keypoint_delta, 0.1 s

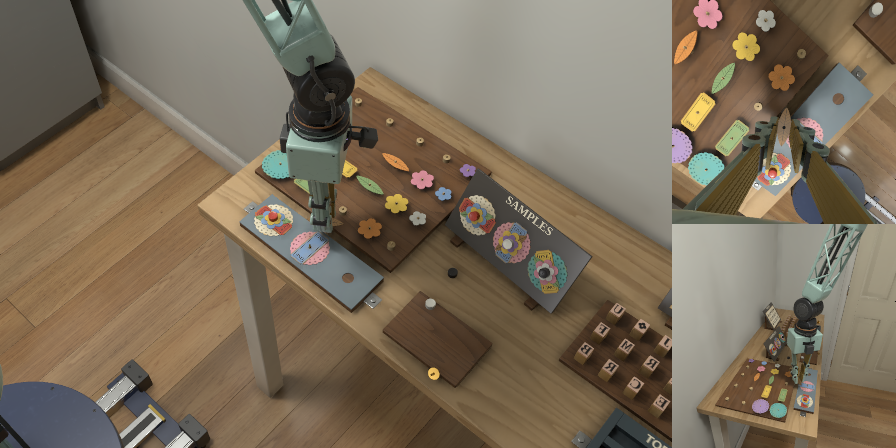R -33 1119 822, 0 100 1, -17 1 -98, 20. Base. Camera 1185, -1 81 58, 100 1 0

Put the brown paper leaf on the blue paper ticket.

R487503482491500494509500502 B500500500
